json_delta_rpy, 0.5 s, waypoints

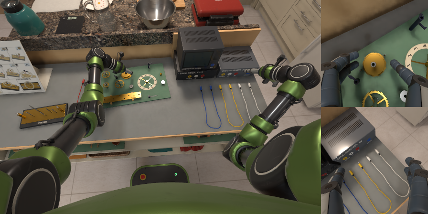R 534 -539 204, 45 -31 -84, -57 -82 0, 126, tips 0 -75 146, 12 74 147, -12 74 147. L 754 169 58, 50 -20 -85, -50 -86 -10, 68, tips 0 43 145, 12 -42 146, -12 -42 146. Base. Camera 97 -6 825, 44 -3 -90, -7 -100 0

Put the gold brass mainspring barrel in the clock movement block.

{"right": {"position": {"x": 0.1, "y": -0.1, "z": -1.8}, "rotation": {"roll": 0.0, "pitch": 0.0, "yaw": 0.1}}, "left": {"position": {"x": -1.2, "y": 1.9, "z": -28.5}, "rotation": {"roll": -0.4, "pitch": 0.6, "yaw": 0.0}, "thumb": {"thumb_x": 0.0, "thumb_y": 0.2, "thumb_z": 0.0}, "index": {"index_x": 0.0, "index_y": -0.3, "index_z": 0.0}, "middle": {"middle_x": 0.0, "middle_y": -0.3, "middle_z": 0.0}}, "base": {"forward": 0.0, "left": 0.1, "turn_left": 0.0}}
